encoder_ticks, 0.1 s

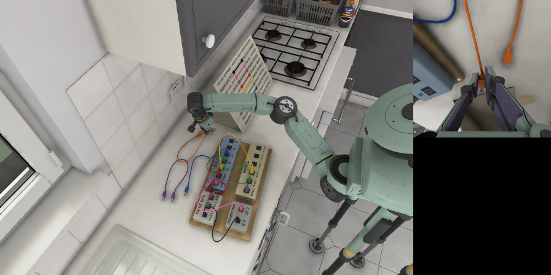R joints 42 111 -93 64 -80 107 -41, 815 -146 61, -11 -23 -97, 89 -46 1, 12. Torso joints 614. Base. Camera 453 706 1197, 25 -56 -79, -94 -34 -6
2524,3305,992,2779,1133,3269,1577,12,614,0,0,2048

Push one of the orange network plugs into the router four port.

2565,3316,1032,2797,1161,3244,1647,0,614,0,0,2048
